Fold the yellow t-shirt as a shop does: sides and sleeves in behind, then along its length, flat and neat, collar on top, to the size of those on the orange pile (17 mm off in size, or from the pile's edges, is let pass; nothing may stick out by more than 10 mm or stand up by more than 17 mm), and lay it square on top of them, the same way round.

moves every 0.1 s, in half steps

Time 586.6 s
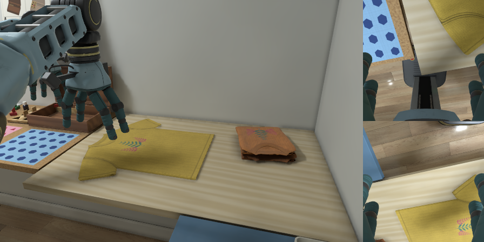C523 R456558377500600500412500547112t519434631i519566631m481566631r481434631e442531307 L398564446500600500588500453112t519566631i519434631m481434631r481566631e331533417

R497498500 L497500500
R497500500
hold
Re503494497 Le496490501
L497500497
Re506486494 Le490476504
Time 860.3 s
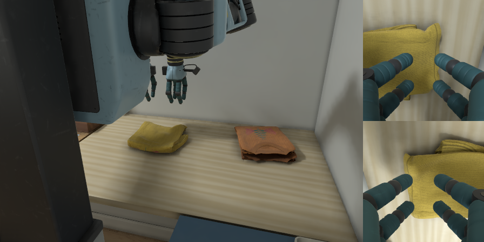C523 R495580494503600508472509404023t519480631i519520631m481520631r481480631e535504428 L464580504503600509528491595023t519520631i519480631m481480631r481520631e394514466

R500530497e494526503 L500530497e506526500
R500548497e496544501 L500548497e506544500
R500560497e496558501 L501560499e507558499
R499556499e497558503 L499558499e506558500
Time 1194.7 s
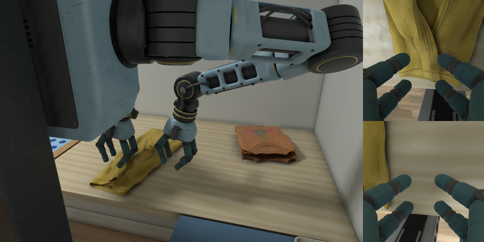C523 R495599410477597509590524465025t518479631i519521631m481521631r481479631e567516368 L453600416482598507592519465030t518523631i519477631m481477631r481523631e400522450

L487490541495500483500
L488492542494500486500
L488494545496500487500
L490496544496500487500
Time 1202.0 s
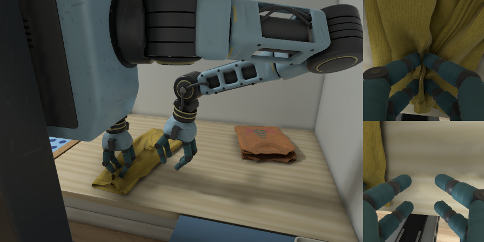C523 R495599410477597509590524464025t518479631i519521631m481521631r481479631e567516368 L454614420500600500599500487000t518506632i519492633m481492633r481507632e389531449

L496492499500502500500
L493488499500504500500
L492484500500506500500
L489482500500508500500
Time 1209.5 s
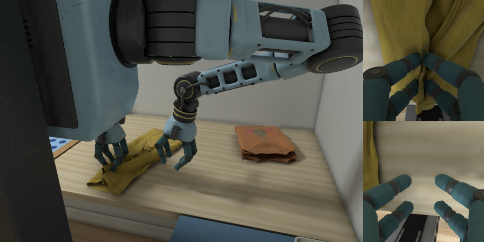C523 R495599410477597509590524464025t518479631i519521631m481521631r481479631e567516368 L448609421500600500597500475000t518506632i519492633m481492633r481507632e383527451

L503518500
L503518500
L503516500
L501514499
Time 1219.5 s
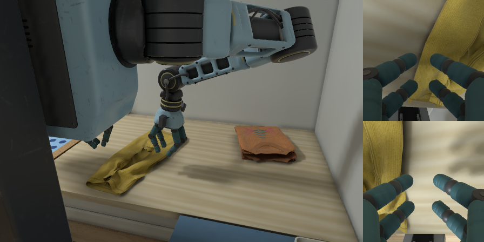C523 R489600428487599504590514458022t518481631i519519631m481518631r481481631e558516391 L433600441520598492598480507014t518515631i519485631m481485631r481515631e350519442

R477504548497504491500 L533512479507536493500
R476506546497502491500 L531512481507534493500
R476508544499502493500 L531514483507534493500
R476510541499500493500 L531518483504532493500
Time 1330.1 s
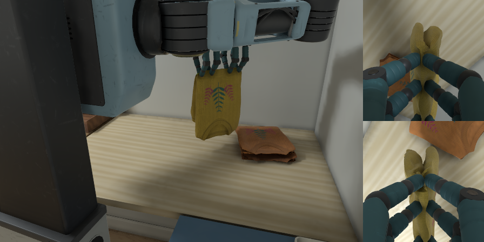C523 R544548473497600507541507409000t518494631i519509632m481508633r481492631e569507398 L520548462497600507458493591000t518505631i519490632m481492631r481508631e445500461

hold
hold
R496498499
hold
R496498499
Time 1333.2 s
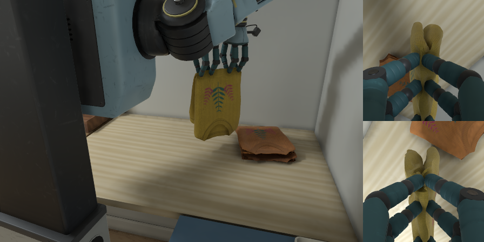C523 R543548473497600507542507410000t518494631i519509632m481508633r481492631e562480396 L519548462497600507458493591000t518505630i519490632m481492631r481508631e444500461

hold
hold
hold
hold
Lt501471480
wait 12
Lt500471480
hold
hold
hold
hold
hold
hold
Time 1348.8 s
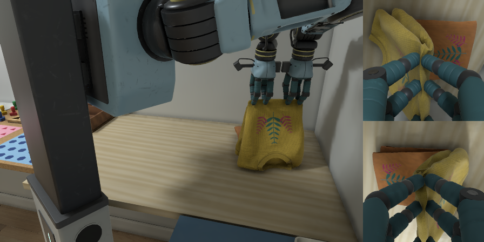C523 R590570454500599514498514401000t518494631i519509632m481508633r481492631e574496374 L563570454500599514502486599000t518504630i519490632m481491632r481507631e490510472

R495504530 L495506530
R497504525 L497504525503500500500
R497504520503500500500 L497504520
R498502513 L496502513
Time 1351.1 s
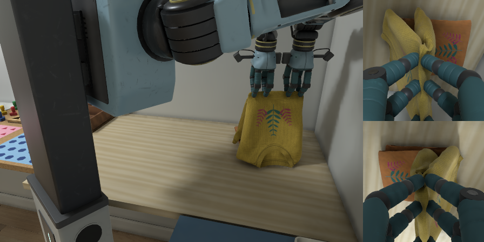C523 R589563453500599513498513401000t518494631i519509632m481508633r481492631e573493372 L562563454500599513502487599000t518504630i519490633m481491632r481507631e490506473

R493464473 L492464472496500501500
R492462466496500501500 L492460466496500501500
R492460460496500501500 L490458462496500501500
R492458460494500503500 L491456459494500503500
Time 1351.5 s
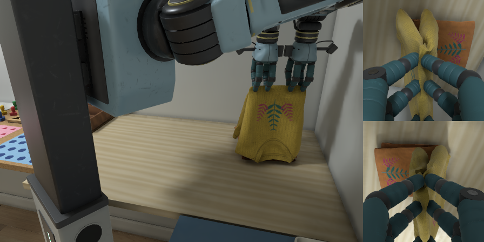C523 R588557448499599511498511401000t518494631i519509632m481508633r481492631e573489367 L562556448499599511502489599000t518504630i519490633m481491632r481507631e491504471

R493460462494500503500 L490458462494500503500
R493466470493500504500 L490462470494500506500
R490472479493498507500 L492468480494500506500
R483480491493498510500 L485472490494500508500
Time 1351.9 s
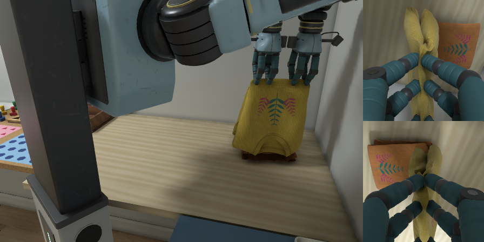C523 R588551442497600508498508400000t518494631i519509632m481508633r481492631e573487363 L561550442497600508502492600000t518504630i519490633m481491632r481507631e491501468

R476486498493500513500 L477476500494498511500
R462494507494500517500 L463476505494498517500
R452496511494500520500 L452476511496498521500
R440498514496498524500 L443476514496500524500e491484514
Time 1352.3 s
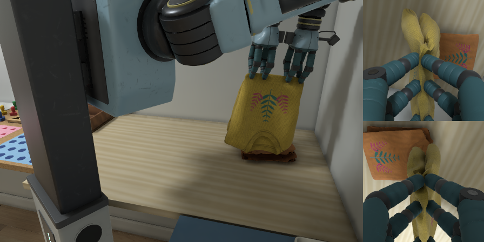C523 R584549442489599505498504400000t518494631i519509632m481508633r481492631e573488365 L557546443490599505502495600000t518504630i519490633m481491632r481507631e491500469

R433500515495500527500 L438478516495500527500e490478515
R431504515495500527500 L435480516495500527500e487474518
R432506516495500527500 L438482516495500527500e486476517
R439506515496500524500 L442486515494500525500e487478515
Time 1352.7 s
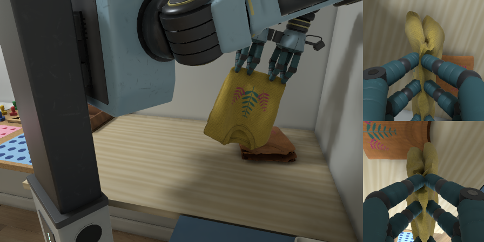C523 R571550445473596502498501400000t518494631i519509632m481508633r481492631e573489369 L545542446473596502502498600000t518504630i519490633m481491632r481507631e489495473

R443508514497500523500 L448488515496500524500e489480511
R448508512497500520500 L453492515496500521500e490480510
R449508511497500520500 L456492515497500520500e490480507
R452508511496500518500 L457492514497500520500e489480506
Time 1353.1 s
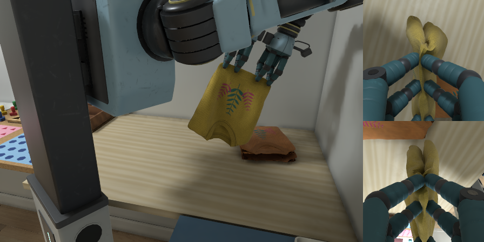C523 R562551448461592500498499400000t518494631i519509632m481508633r481492631e573492372 L537541448461592500502501600000t518504630i519490633m481491632r481507631e486491475

R453508512497500517500 L459492512497500517500e491482506
R456508512497502517500 L463494514497500517500e494486503
R459506512498502516500 L465496512496500516500e493488504
R462506510498502516500 L467496512497500514500e497490503
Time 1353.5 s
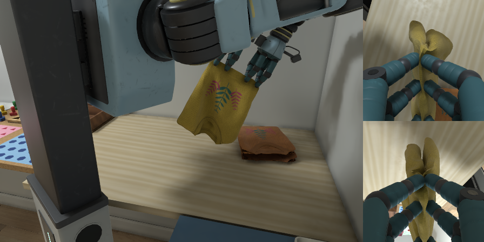C523 R554553450452588498498497400000t518494631i519509632m481508633r481492631e573494375 L531540451452588498502503600000t517504630i519490633m481491632r481507631e485488476

R465506510498500513500 L469496511498500513500e494492506
R466506508498500513500 L472496511498500513500e496494504
R469508508498500510500 L473498510498500513500e496494501
R472506508498502510500 L476500510498500510500e497494500
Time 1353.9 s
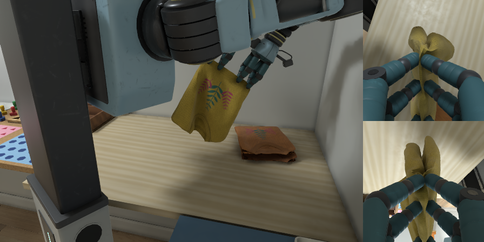C523 R549554452445584497498496400000t518494631i519509632m481508633r481492631e573496377 L526539453445584497502504600000t517504630i519490633m481491632r481507631e483486477

R473506507498502510500 L477500508498502510500e496492499
R473506507 L479498507500502508500e496492499
R476506507500500508500 L479498507500500508500e497492500
R476506507500500508500 L480500508499500507500
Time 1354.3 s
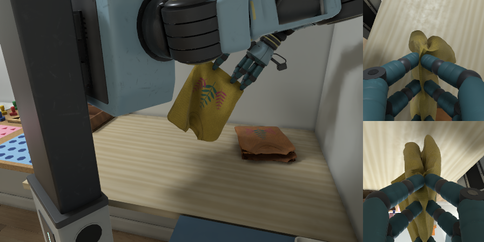C523 R545555453441581497498495400000t518494631i519509632m481508633r481492631e573498379 L523539454441581498502504600000t517504630i519490633m481491632r481507631e482484478

R479504507 L482500507499500507500
R484504504499500504500
hold
hold
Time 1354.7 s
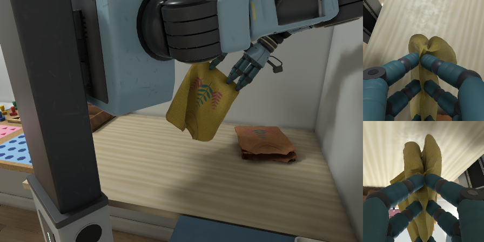C523 R542556454438579497498495400000t518494631i519509632m481508633r481492631e572499380 L521539455438579497502505600000t517504630i519490633m481491632r481507631e482484478

hold
hold
hold
hold
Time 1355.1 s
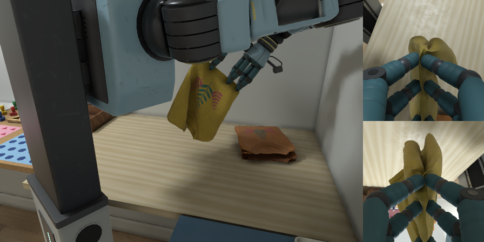C523 R542556454438579497498495400000t518494631i519509632m481508633r481492631e572499380 L521539455438579497502505600000t517504630i519490633m481491632r481507631e482484478

hold
hold
hold
hold
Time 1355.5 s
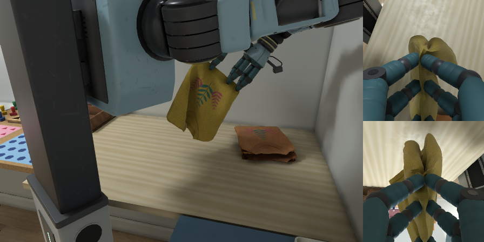C523 R542556454438579497498495400000t518494631i519509632m481508633r481492631e572499380 L521539455438579497502505600000t517504630i519490633m481491632r481507631e482484478

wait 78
B499500503
B497500512
B494500526
R496498499 L493498501 B490499540
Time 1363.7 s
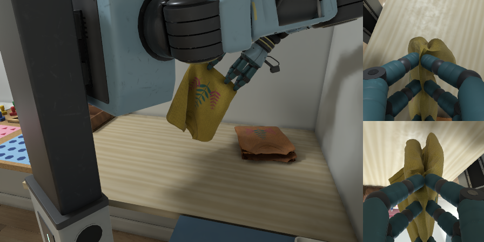C523 R539556456438579495502495400000t518494631i519509632m481508633r481492631e572499383 L518539456438579495498505600000t517504630i519490633m481491632r481507631e478484478

B486499553
B483499564
B482499571
B481498575
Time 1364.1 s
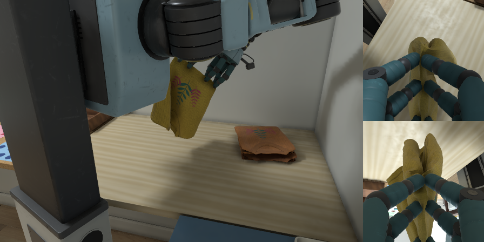C523 R522556465440579484519495402000t518494631i519509632m481508633r481492631e567499399 L501539462440579484481505598000t517504630i519490632m481491632r481507631e458484476

B481498577
R499500499 B481498576
B483498571
B484499562
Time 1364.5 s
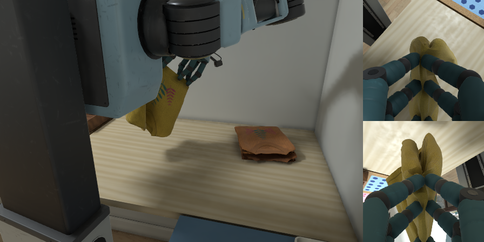C523 R500556472445579472540495408000t518494631i519509632m481509633r481492631e558499417 L479539464445579472460505592000t518504630i519490632m481491632r481507631e434484469

B487499552
B490500540
B494500526
hold
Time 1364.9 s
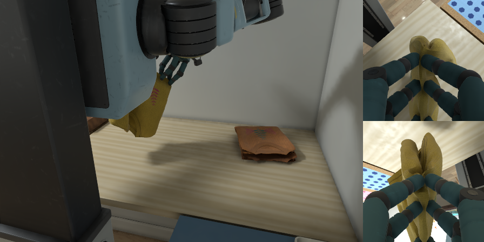C523 R486556473449579465551495414000t518494631i519509632m481509633r481492630e550499426 L467539463449579465450505586000t517504630i519490632m481491632r481507631e422484463

hold
hold
hold
hold
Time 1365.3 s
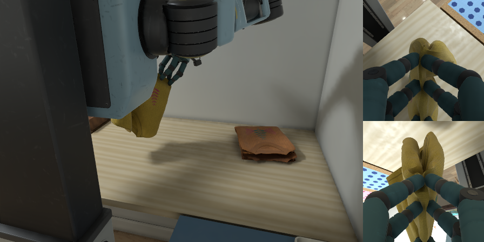C523 R486556473449579465551495414000t518494631i519509632m481509633r481492630e550499426 L467539463449579465449505586000t517504630i519490632m481491632r481507631e422484463

hold
hold
hold
hold
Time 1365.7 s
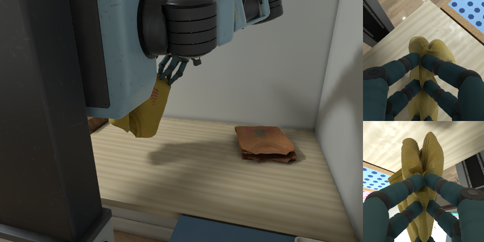C523 R486556473449579465551495414000t518494631i519509632m481509633r481492630e550499426 L467539463449579465449505586000t517504630i519490632m481491632r481507631e422484463

hold
hold
hold
hold
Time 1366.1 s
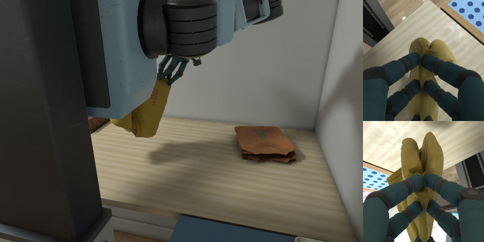C523 R486556473449579465551495414000t518494631i519509632m481509633r481492630e550499426 L467539463449579465449505586000t517504630i519490632m481491632r481507631e422484463

R500498503501504499500 L499500504501502499500
R503496509504508499500 L500500511504506499500e506494492
R504496513506510497500 L501502516506510497500e511490489
R506496514507510496500 L500500517507510496500e510486487
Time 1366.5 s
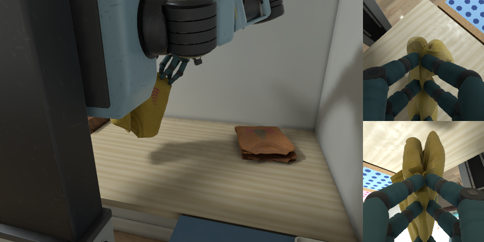C523 R487556475449580468548496412000t518494631i519509632m481509633r481492631e551498426 L467539465449580468452504588000t517504630i519490632m481491632r481507631e423483462

R507496516509512494500 L500502520509512494500
R508496517509512494500 L500502523509512494500
R508494520509514494500 L500502525510514493500
R510494521510516493500 L500502528510516493500
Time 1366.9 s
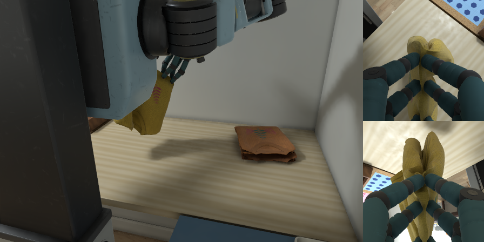C523 R488555478449582475541498409000t518494631i519509632m481509633r481492631e552497424 L468540469449582475458501591000t517504630i519490632m481491632r481507631e423482460

R510494524511516492500 L500504531511518492500
R511496526513518490500 L500506534511518492500
R511496528511520489500 L501506538511520489500
R514494531513522487500 L501508541513522487500
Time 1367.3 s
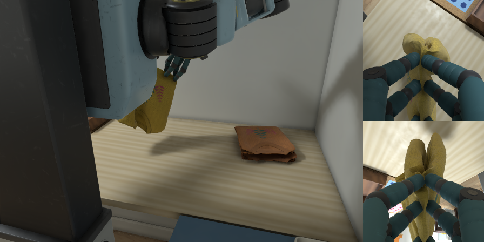C523 R490555482451586485533502406000t518494631i519509632m481509633r481492631e553495423 L469541474451586485467498594000t517504630i519490633m481491632r481507631e423481460

R512494533514524486500 L502508545514524486500
R514494534513526485500 L501510547514526483500
R512494533514526483500 L501510550514526483500
R512494533513526482500 L499510551513526482500
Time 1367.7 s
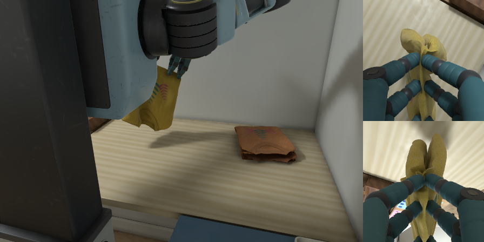C523 R494554489458591500517507402000t518494631i519509632m481508633r481492631e552492422 L470543484458591500482492598000t517504630i519490633m481491632r481507631e420480461

R512494533513526482500 L501512552513526482500
R512494533512528480500 L501512552513528479500
R511496531512528480500 L501514552513528479500
R507498530510528479500 L499516551510528479500
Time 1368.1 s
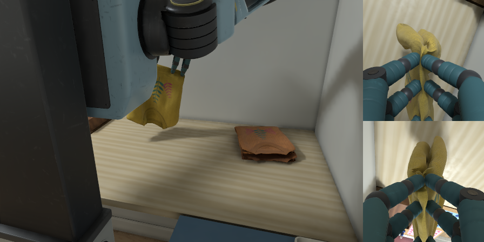C523 R497553496470595512502513401000t518494631i519509632m481508633r481492631e550487423 L471546494470595512497487599000t517504630i519490633m481491632r481507631e415480463

R504500527510526479500e466470514 L500518548509526480500
R504502527510524479500t501531478 L500520548509524480500
R503504525509522480500 L500520545509522480500
R501504524507522482500 L500520542507522482500
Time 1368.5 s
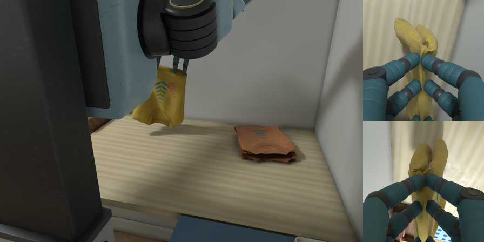C523 R498554501484597520490519402000t518494631i519509632m481508633r481492631e544483425 L472549503484597520510482598000t517504630i519490633m481491632r481507631e410481466

R500504520506520483500 L498520538506520483500
R500504517504520484500 L500518534504518484500
R498504516503516486500 L498518530504516484500
R498504513502516487500 L498516527503514486500
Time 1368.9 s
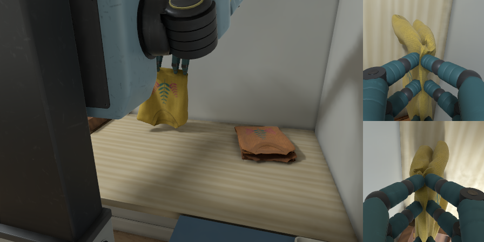C523 R499555505496597524481522405000t518494631i519509632m481508633r481492631e539480428 L472553510495597523519478596000t517504630i519490633m481491632r481507631e405484468

R498504513503514489500 L498514524503514489500
R498502510503512489500 L500512523503512489500
R498502510502510490500 L501512518503512492500
R499502507502510490500 L500510517503510492500
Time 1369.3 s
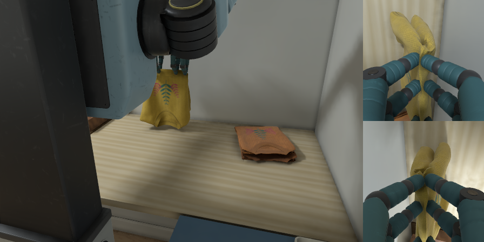C523 R499556507504597525475525406000t518494631i519509632m481508633r481492631e534480430 L472556514504597524525475594000t517504630i519490633m481491632r481507631e402486470

R499502504
L499502504501504496500
hold
hold
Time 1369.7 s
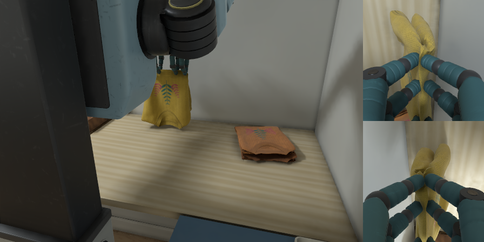C523 R499556508507597525473526407000t518494631i519509632m481508633r481492631e532480431 L472556516507597525527474593000t517504630i519490633m481491632r481507631e400487470

hold
hold
hold
L500498497
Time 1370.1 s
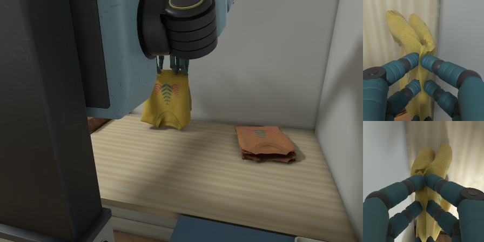C523 R499556508507597525473526407000t518494631i519509632m481508633r481492631e532480431 L473556516507597525527474593000t517504630i519490633m481491632r481507631e400487470

R500498497 L501498496
hold
hold
hold
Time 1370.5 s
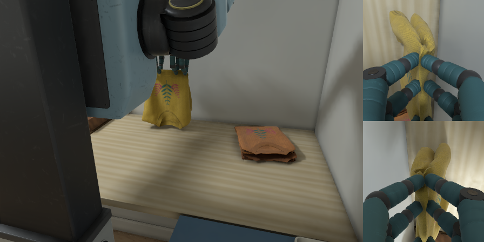C523 R499556508507597525473526407000t518494631i519509632m481508633r481492631e532480431 L473556516507597525527474593000t517504630i519490633m481491632r481507631e400487470

hold
hold
hold
hold
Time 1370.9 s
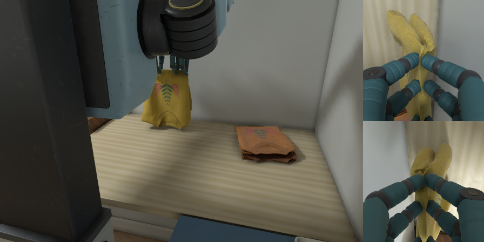C523 R499556508507597525473526407000t518494631i519509632m481508633r481492631e532480431 L473556516507597525527474593000t517504630i519490633m481491632r481507631e400487470

hold
hold
hold
hold
R499504493 L499504493
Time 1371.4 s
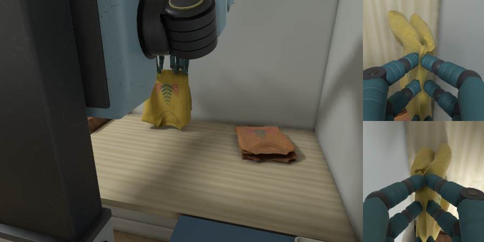C523 R499556508507597525473526407000t518494631i519509632m481508633r481492631e532480431 L473556516507597525527474593000t517504630i519490633m481491632r481507631e400487470

R497510486 L496510487
R496514482 L495514483
R495516480 L495516480
R495516480 L493516479
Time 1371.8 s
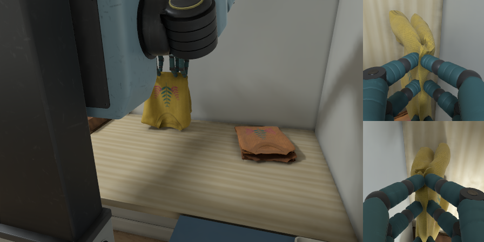C523 R498558506507597525473526407000t518494631i519509632m481508633r481492631e532479430 L472559514507596525527474593000t517504630i519490633m481491632r481507631e399487470

R495516477 L493516476
R495516474e511508500 L492516474
R492516472e517514500 L492516472
R490518467e516510499 L492518469
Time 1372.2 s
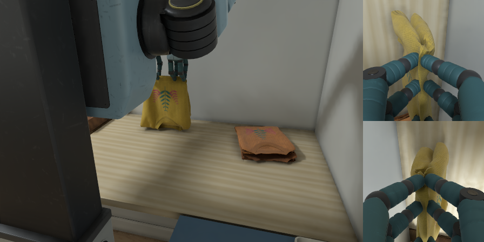C523 R497562502507597525473526407000t518494631i519509632m481508633r481492631e534480430 L471562510507596525527474593000t517504630i519490633m481491632r481507631e398487470

R490518467 L490518467
R489520463 L490520465
R489522460 L488522462
R489524457 L488524459
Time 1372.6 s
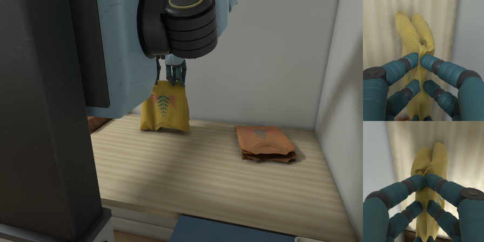C523 R495565496507597525473526407000t518494631i519509632m481508633r481492631e536480429 L470565504507596525527474593000t517504630i519490633m481491632r481507631e396486470

R489526457e509506497 L488526456
R488528453501500499500e516514499 L488528453
R486530452503500500500 L486530452501500499500
R485532450 L488532450
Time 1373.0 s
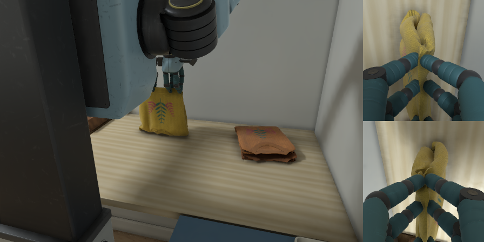C523 R494570490508596526473527407000t518494631i519509632m481508633r481492631e538480428 L468570498507596526527473593000t517504630i519490633m481491632r481507631e394486470

R486534449503502500500 L486534449503500500500
R485536448e504512504 L485536448503500500500
R485538448504500499500e510522504 L485538448504500499500
R485540448504500499500e507524507 L486538446504500499500
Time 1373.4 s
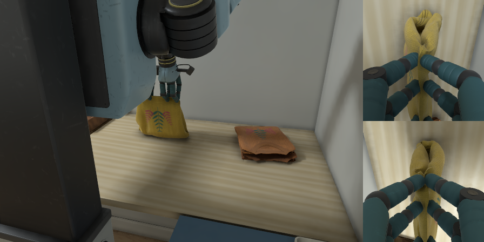C523 R491576482508596527473528408000t518494631i519509632m481508633r481492631e539482428 L465576489508596527526471592000t517504630i519490633m481491632r481507631e394486470

R485540448504500499500e500520508 L486540446504502499500
R486542449504500499500e500524511 L486540449504502499500
R486542449504500499500e508536511 L485544450504500499500
R486544452507500499500 L485544453504500499500
